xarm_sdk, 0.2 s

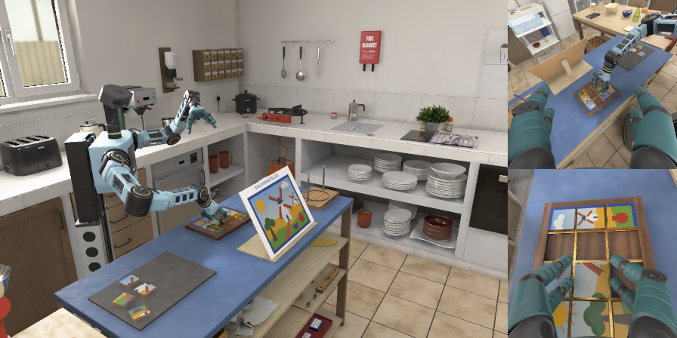R 500 -178 46, 40 44 -81, 67 -74 -8, 51, tips 19 -35 131, 19 32 131, -19 35 131, -19 -37 131. L 464 85 436, 15 -80 -57, -99 -9 -13, 112, tips 19 66 131, 19 -66 131, -19 -66 131, -19 66 131. Base. Camera 390 -1820 848, 17 93 -32, 98 -18 -2
right.set_servo_cartesian([499.5, -177.6, 46.2, -174.6, -36.0, 39.0])
right.set_gripper_position(387)
right.move_thumb(18.6, -34.9, 131.0)
right.move_index(18.6, 32.2, 131.0)
right.move_middle(-18.6, 34.7, 130.8)
right.move_ring(-18.6, -36.6, 130.9)
left.set_servo_cartesian([464.4, 84.8, 436.3, -166.9, -53.8, -95.4])
left.set_gripper_position(850)
left.move_thumb(18.6, 66.1, 131.0)
left.move_index(18.6, -66.2, 131.0)
left.move_middle(-18.6, -66.2, 131.0)
left.move_ring(-18.6, 66.2, 131.0)
base.move(0.0, 0.0, 0.0)

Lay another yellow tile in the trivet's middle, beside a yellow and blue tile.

right.set_servo_cartesian([499.2, -178.1, 51.5, -174.6, -36.0, 39.1])
right.set_gripper_position(474)
right.move_thumb(18.6, -39.1, 131.4)
right.move_index(18.6, 39.4, 130.8)
right.move_middle(-18.6, 40.8, 130.8)
right.move_ring(-18.6, -40.6, 130.9)
left.set_servo_cartesian([464.4, 84.5, 436.3, -166.7, -53.9, -95.5])
base.move(0.1, -0.1, 0.0)
